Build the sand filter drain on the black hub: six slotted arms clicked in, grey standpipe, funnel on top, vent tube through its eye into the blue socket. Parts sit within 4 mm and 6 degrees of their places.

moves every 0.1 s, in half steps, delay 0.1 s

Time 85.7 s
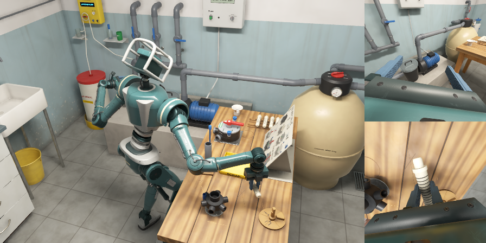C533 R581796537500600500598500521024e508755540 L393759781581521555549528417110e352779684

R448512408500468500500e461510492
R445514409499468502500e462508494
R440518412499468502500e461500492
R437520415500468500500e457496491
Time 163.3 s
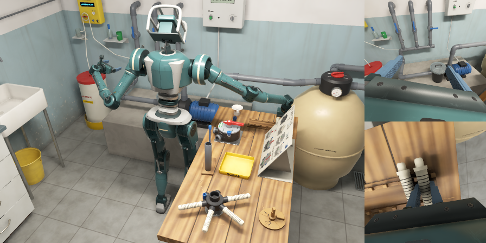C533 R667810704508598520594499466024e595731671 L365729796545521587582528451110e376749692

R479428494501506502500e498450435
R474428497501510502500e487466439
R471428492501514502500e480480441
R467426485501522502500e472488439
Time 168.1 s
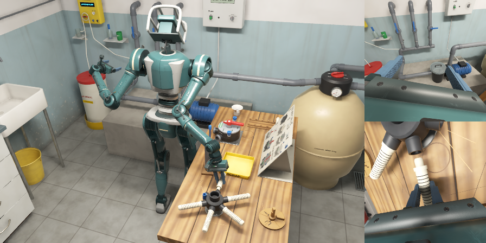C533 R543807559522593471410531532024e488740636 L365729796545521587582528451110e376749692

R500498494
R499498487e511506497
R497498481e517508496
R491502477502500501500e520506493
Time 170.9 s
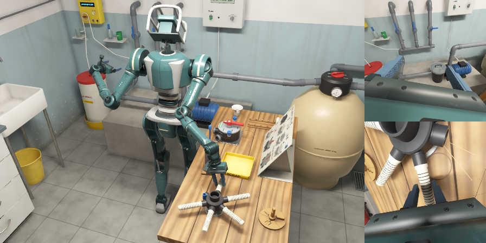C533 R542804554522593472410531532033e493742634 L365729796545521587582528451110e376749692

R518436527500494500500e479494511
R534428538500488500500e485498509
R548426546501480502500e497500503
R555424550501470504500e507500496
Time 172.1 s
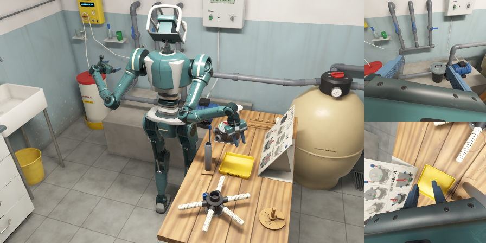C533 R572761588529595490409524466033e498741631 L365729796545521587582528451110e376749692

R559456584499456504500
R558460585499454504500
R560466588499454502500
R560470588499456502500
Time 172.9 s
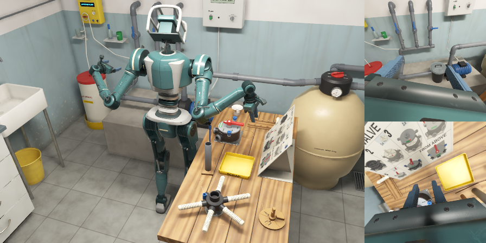C533 R597746627526597505450518415033e517734620 L365729796545521587582528451110e376749692

R556498593496456501500e578490493
R556504593496456501500
R556512593498454501500e584500510
R557518591498454501500e584506518
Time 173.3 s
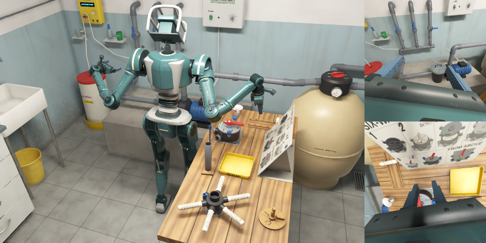C533 R609746647522597509482514403033e534731618 L365729796545521587582528451110e376749692

R557524591496456499500
R555530589496456499500
R554536584496454499500
R555544583497454497500
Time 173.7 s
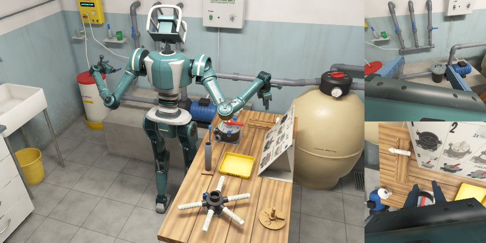C533 R622752667517598513515510402033e552731622 L365729796545521587582528451110e376749692

R554550578497456497500
R553556574499456498500e559512542
R552564569499454498500e554518547
R553570567497454497500
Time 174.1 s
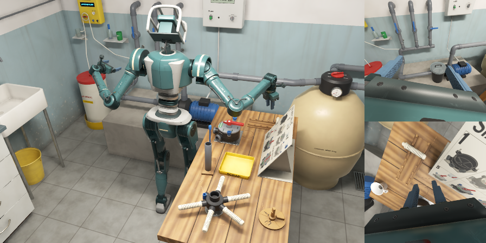C533 R633763684514598516547508412033e566730629 L365729796545521587582528451110e376749692

R550574561497454495500
R549578556499456496500
R549584550499456498500
R548588546499454496500e551484549
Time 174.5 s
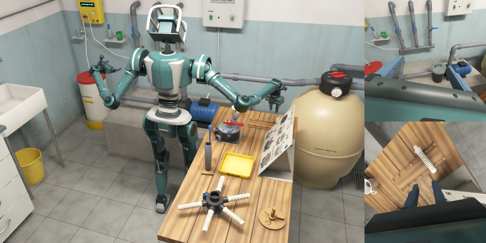C533 R644779697510598517574504433033e578729638 L365729796545521587582528451110e376749692

R544588538501456496500e547484551
R539584533501458496500
R533566523501468496500
R523546514501478496500
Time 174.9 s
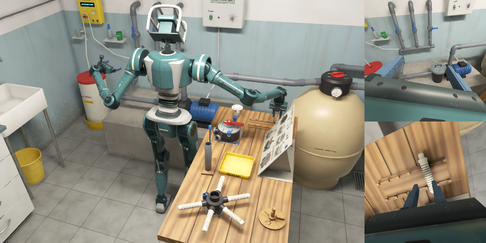C533 R654797705507598519592501460033e589726650 L365729796545521587582528451110e376749692

R510526509501488498500
hold
hold
R500500500
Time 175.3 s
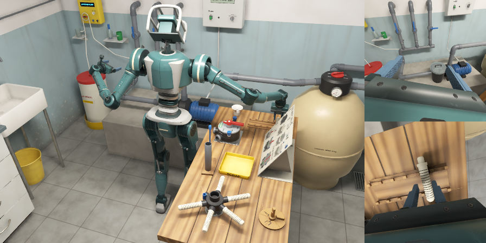C533 R656801706507598519594500467033e591728656 L365729796545521587582528451110e377749692

hold
R501506502
R503514505500498500500
R502524507
R504530507502498499500
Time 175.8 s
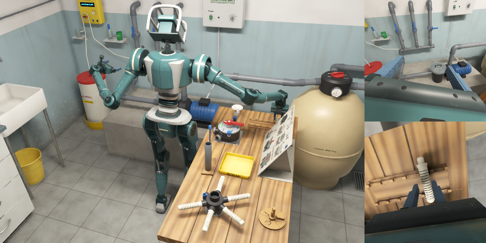C533 R656803707507598520594500467033e591729657 L365729796545521587582528451110e377749692

R502532507
R501532502
R500528500
R500520500
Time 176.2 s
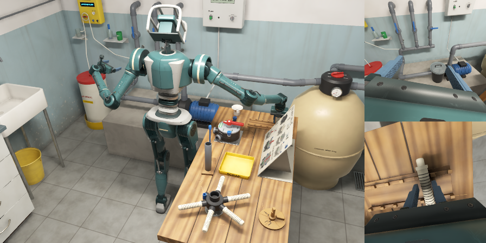C533 R657810708507598521595500468033e591733661 L365729796545521587582528451110e377749692

R500512500
hold
hold
hold
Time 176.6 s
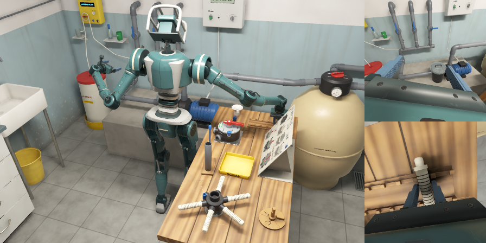C533 R657813708507598521595500468033e590735662 L365729796545521587582528451110e377749692

R500500500500500500467
hold
hold
hold
R500496500
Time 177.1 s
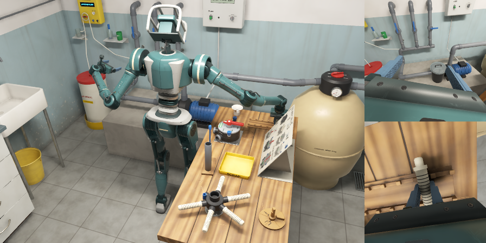C533 R657813708507598521595500468024e590735662 L365729796545521587582528451110e377749692

R500486500
R500472500
R501452498
R501432498
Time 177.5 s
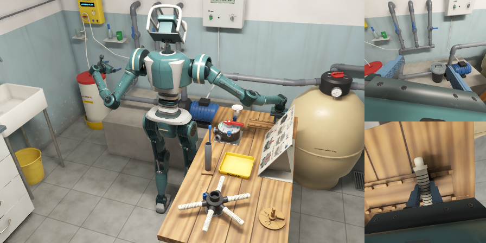C533 R657810708507598521595500468024e591733661 L365729796545521587582528451110e377749692

R501416498e508456469
R502408499e507462475
R502404499e504466478
R502400501e503470482
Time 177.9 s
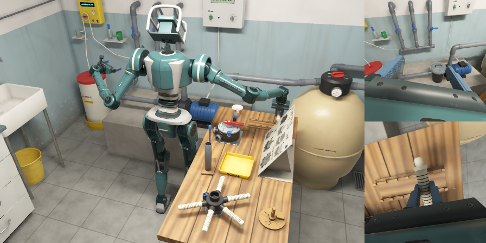C533 R657793708507598521595500468024e592724654 L365729796545521587582528451110e376749692

R502400501e501478488
R502402501
R502406501499502502500
R502418501
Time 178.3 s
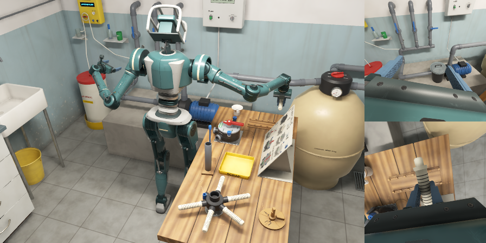C533 R657771708507598521595500468024e592719651 L365729796545521587582528451110e376749692

R502442501
R500466500
R500484500
hold
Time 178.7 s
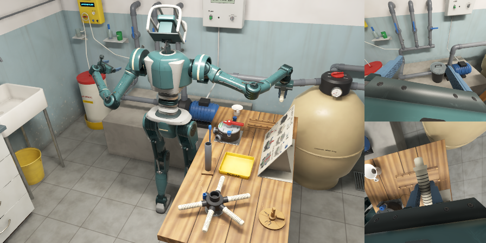C533 R657758708506598521595501468024e594716652 L365729796545521587582528451110e377749692

hold
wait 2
B498501498
B492504489
B482510474
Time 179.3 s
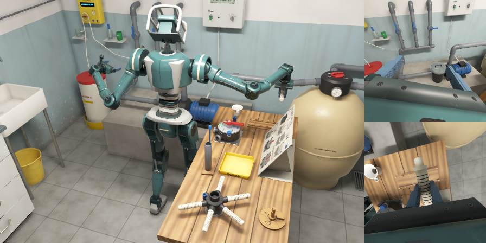C533 R657757707506598521595501468024e593716651 L365729797545521587582528451110e376749692

R497498497501500498500 B472516459
B464521447
R499498498 B458524438
B453527432
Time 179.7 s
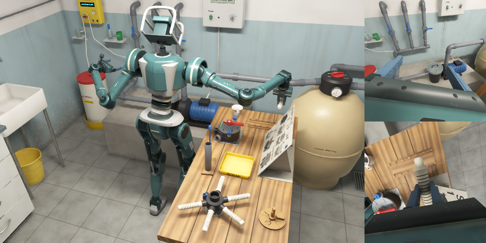C533 R647757679509598520590500457024e577716630 L367729800554521581576528442110e367749694

B451529428
B452529428
B454528432
B459524439
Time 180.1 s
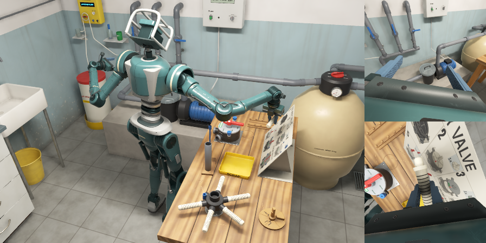C533 R620757627513598518579500439024e541716594 L372729805570520568562528427110e349749702

B465520448
B474515461
B484509476
B494504490
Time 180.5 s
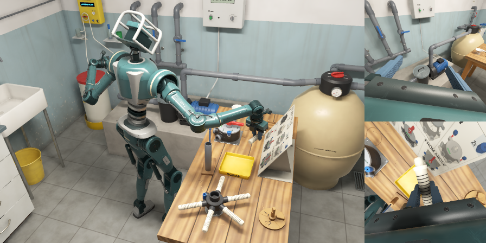C533 R592757593516597515569500427024e510716573 L376729808580520556550528418110e337749710

hold
hold
hold
hold
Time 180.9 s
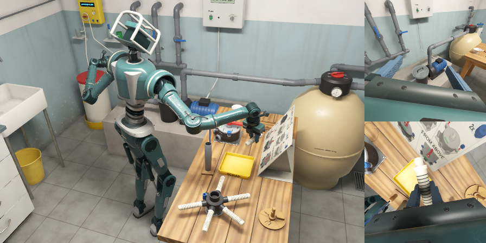C533 R589757590516598514567500426024e506716572 L377729809581521554548528417110e336749712

hold
hold
R487506495500504500500
R468514488500510500500
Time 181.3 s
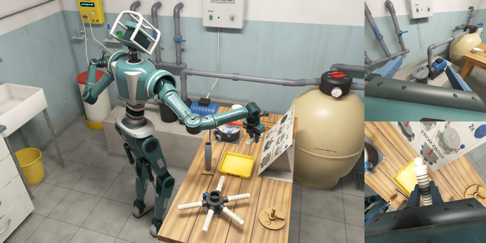C533 R589757590516598514567500426024e506716572 L377729809581521554548528417110e336749711

R443528479500522500500
R427536473500534500500
R414542465500544500500
R408546464500550500500
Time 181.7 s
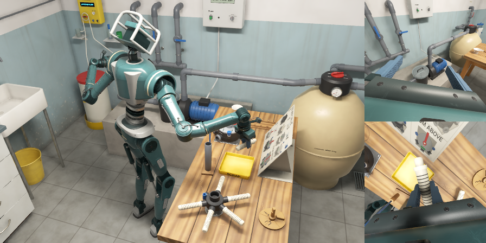C533 R576764585519598511551500414024e495726569 L377729809581521554548528417110e336749711

R406548463499552502500
R409548462499552502500
R409548462500552500500
R409550462500554500500
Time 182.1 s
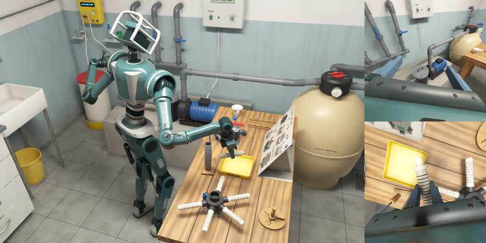C533 R556774576521598503514500401024e473737569 L376729809581521554548528417110e336749711

R411552462499554502500
R411552462499552502500
R413554461499552502500e417530542
R414558459500552500500
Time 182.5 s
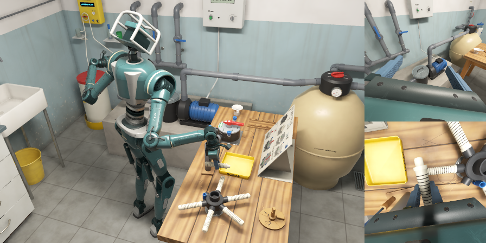C533 R536786568520598495474500403024e452743574 L377729809581521554548528417110e336749711

R415560459500552500500
R415560459498552501500
R421558461498548501500
R427556462500542500500
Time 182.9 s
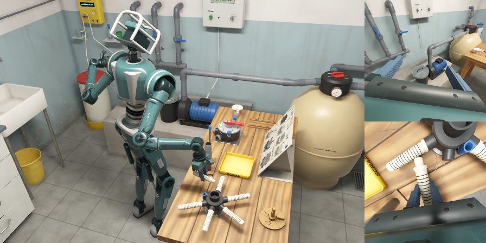C533 R518799559517598487439500421024e437748585 L376729809581521554548528417110e336749711

R445542471500530500500
R465528483500520500500
R484512492
R495504497
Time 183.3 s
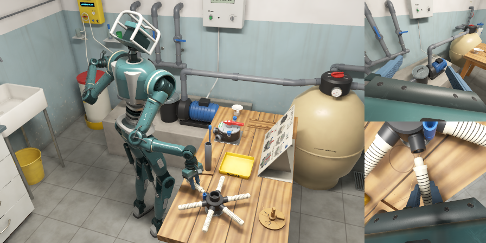C533 R507807553514598485424500435024e430750591 L376729809581521554548528417110e336749711

hold
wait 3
R502498501
R504498501
hold
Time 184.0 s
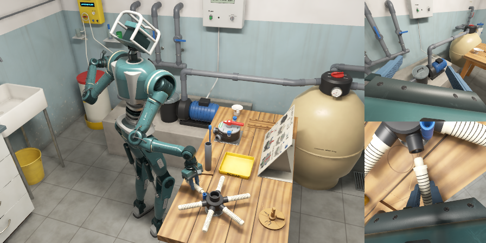C533 R507807553514598484424500435024e430750592 L376729809581521554548528417110e336749711

hold
hold
R502500494
R505500489
R511500482
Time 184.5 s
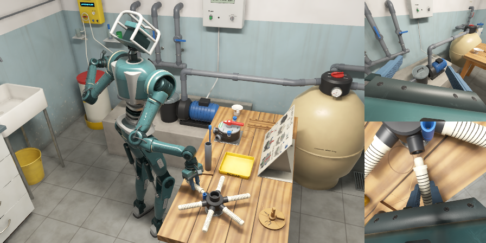C533 R508807552514598484424500435024e431750591 L376729809581521554548528417110e336749711

R515500481
R518500480
R518498480498502499500e521506491
R518498480496502499500
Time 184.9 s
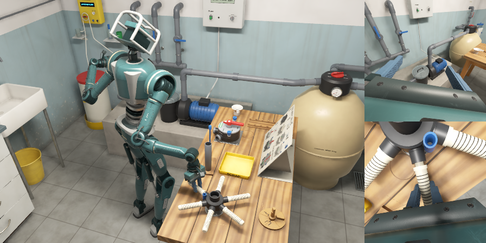C533 R511807548514598484424500435024e434750589 L376729809581521554548528417110e336749711

R515496481495500497500
R521494476491498494500
R526492472492500492500
R525492474492500492500
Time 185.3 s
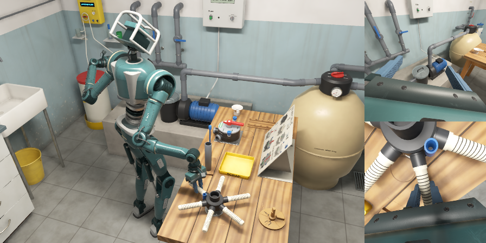C533 R512807547513598484424500435024e436751588 L376730809581521554548528417110e336749712

hold
R517494482493500494500
R509498490497500497500
R503500497498500499500
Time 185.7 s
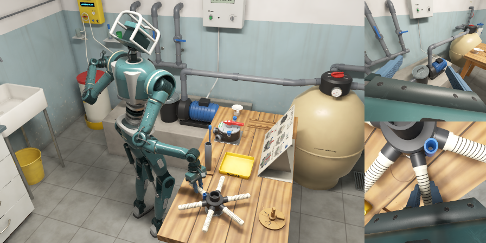C533 R512807547513598484424500435024e436751588 L376729809581521554548528417110e336749712

R498500501500500500500
R498502501502500501500
hold
hold
R497500503502502501538
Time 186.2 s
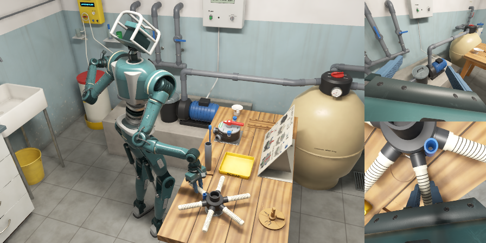C533 R512807547513598484424500435024e436751588 L377729809581521554548528417110e336749711

R497498503
hold
R500494500
R500490500
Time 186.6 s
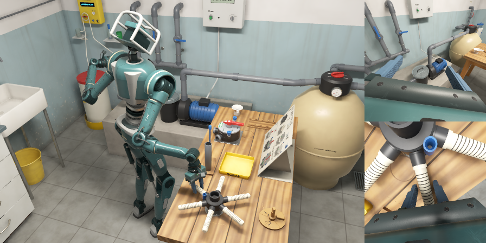C533 R511807548513598485424500436044e435751588 L376729809581521554548528417110e336749711

R498482501
R498464501500498500500
R500442500499496498500
R510424494491490494500e488482491
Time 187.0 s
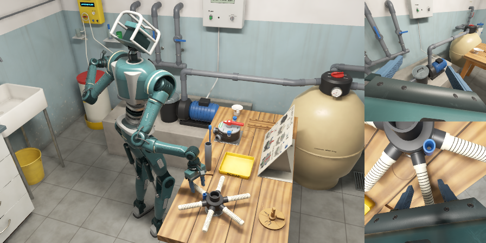C533 R511802548513598485424500435062e434749587 L376729809581521554548528417110e336749711

R518412488487484486500e486480490
R530404487481474478500e483482494
R540400490476468473500e490502508
R545402503477466469500e492510516
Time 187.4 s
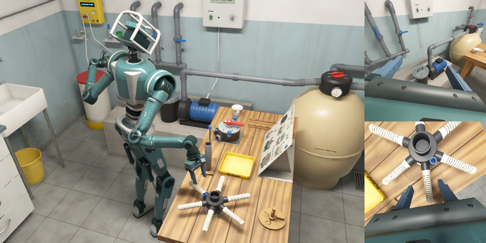C533 R515784546525594478432501426062e431745585 L377729809581521554548528417110e336749711

R545406518478464467500e485504517
R535412532480466466500
R522420543484468467500
R510438540490476475500e483516533
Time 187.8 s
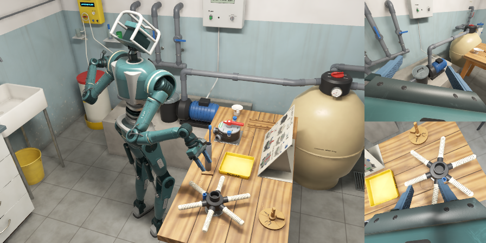C533 R523763549553581473454500411062e428746589 L377729809581521554548528417110e336749711

R503460528494484484500e500528531
R503482513e505522520
R501496502499498498500e502508507
hold
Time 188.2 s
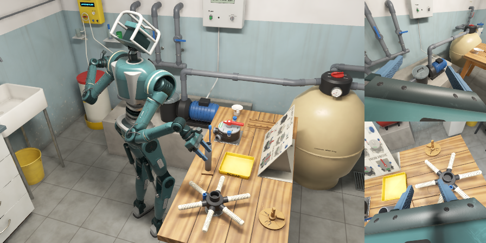C533 R524753556566571476466500406062e426750594 L376729809581521554548528417110e336749711

hold
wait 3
R498502499
hold
hold
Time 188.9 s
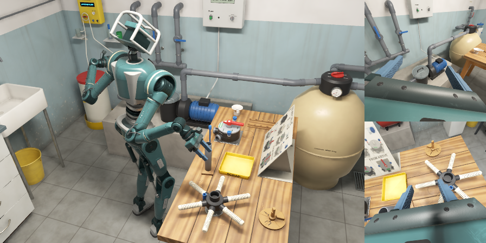C533 R524754556566571476466500406062e426750595 L376729809581521554548528417110e336749711

hold
B501501500
B504506500
B507512501
B510519501
